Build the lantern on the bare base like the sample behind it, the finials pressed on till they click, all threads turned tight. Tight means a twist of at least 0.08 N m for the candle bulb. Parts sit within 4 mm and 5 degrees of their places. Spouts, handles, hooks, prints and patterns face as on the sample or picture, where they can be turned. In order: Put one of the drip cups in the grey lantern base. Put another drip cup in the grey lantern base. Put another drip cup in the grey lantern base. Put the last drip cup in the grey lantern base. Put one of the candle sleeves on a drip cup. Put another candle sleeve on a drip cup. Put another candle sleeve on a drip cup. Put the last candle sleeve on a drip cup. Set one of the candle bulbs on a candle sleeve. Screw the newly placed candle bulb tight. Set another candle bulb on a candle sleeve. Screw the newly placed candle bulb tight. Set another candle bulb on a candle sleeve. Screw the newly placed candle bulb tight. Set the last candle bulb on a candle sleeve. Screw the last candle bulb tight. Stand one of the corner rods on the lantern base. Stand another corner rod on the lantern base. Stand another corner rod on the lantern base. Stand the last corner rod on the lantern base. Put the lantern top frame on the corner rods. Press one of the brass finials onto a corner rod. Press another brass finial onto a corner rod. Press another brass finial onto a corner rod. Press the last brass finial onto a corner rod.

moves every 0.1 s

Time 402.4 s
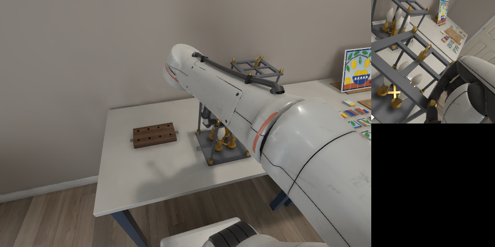C542 R534605367505600503591495541006t524546654i526583657m509564589r486561579l469559572e542536252 E486543

Rt500492501i499511500m500498506r500498505l501498504
Rt500486501i498516499m500497510l500498504
Rt496485509i497517504m500498512r500497510l501497508
Rt496486516i496516514m499500509l500499505
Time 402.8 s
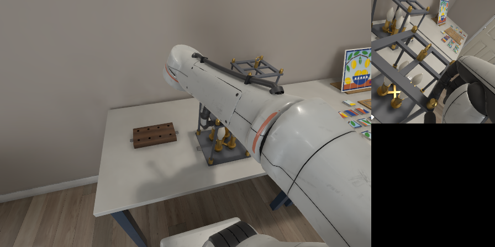C542 R534605367505600503591495541026t523533657i524599657m509561599r486558585l469557577e542536252 E486543

Rt499489518i498513519m499501506r500500505
Rt501492513i499509515r500500503l501500502
Rt501496506i500509510m500500502r500500503l501500502
Ri500510505l501500502
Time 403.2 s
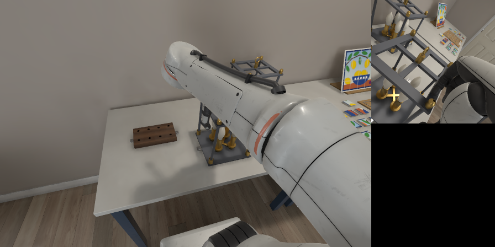C542 R534602368506600505591492541042t521520676i522604675m508562605r486558592l470556582e542536252 E486543

Rt500496500i500512503r500500502l500500502
Rt500501499i499514502l500500502
Ri499515502l500499502
Ri499516502l501499501
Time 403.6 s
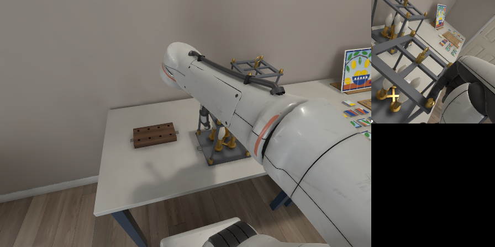C542 R534602368507600506591491541042t521520675i522605676m509562605r486558594l469556584e543536252 E486543

R502506500i499517502
R502493500i499517501
R502476495i499512500
R500459485i500497499
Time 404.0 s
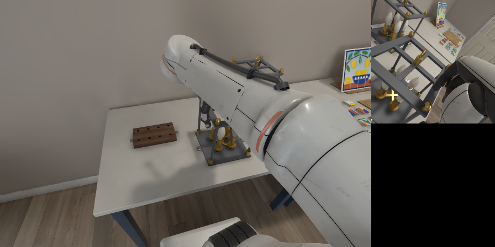C542 R534597366506600503591493541050t521521675i521623678m509562605r486557594l470555584e542536251 E486543

R498452478t500499500i500491498
R496451478i500490498
R497455490t499500500i500494499
R501464510
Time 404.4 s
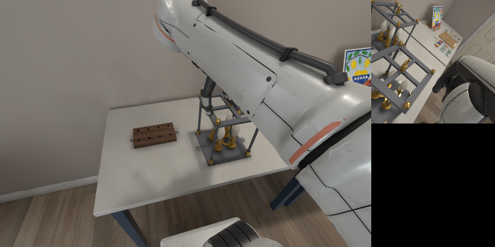C542 R532579359505600504591494541046t521520675i521614676m509562605r486557594l470555584e545538248 E486543

R503482523
R503503523
R503512515
R502507506t501500500
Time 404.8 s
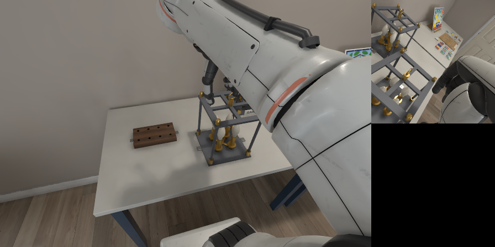C542 R533574366505600502591495541045t520521675i521612676m509562605r486557594l470555584e541535254 E486543

hold
hold
hold
hold
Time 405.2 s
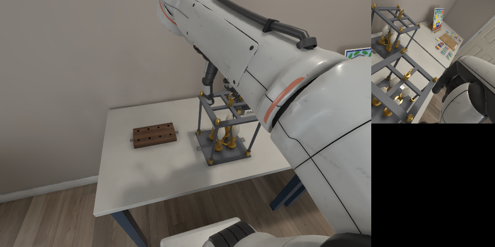C542 R534575367505600503591495541045t521521675i521612676m509562605r486557594l470555584e541535254 E486543

hold
hold
hold
hold
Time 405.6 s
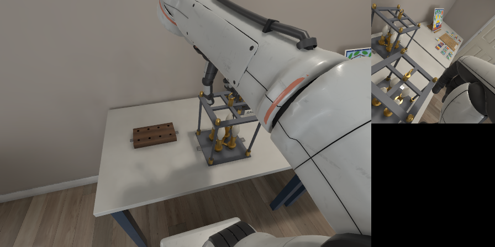C542 R534575367505600503591494541045t521521675i521612676m509562605r486557594l470555584e541535254 E486543

hold
hold
hold
hold
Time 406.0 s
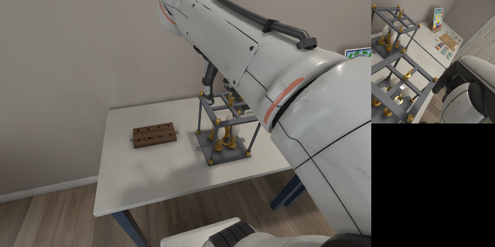C542 R534575367505600503591494541045t521521675i521612676m509562605r486557594l470555584e541535254 E486543

done
